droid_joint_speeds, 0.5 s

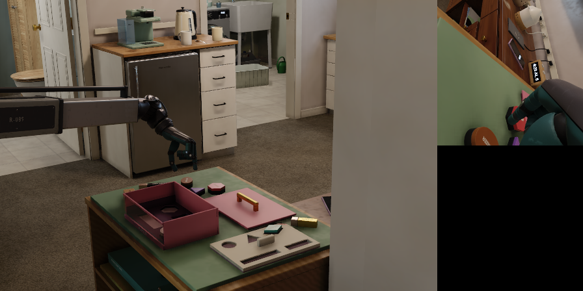R joints -17 79 316 -46 -82 62, 835 93 874, -26 -33 -91, 71 -70 5, 29, tips 15 14 122, 15 81 123, 6 36 87, -8 32 78, -18 32 70. Torso joints 704. Base. Camera -358 -1411 1554, 63 71 -30, 74 -67 -3

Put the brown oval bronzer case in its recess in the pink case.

[0.02, -0.08, -0.001, 0.00, 0.08, 0.05, 0.74, 0.000, 0.008, 0.000, 0.001, -0.008, 0.000, 0.000, 0.000, 0.000, 0.000, 0.000, 0.000, 0.000, 0.000, 0.000, 0.000, 0.000, 0.000, 0.000]
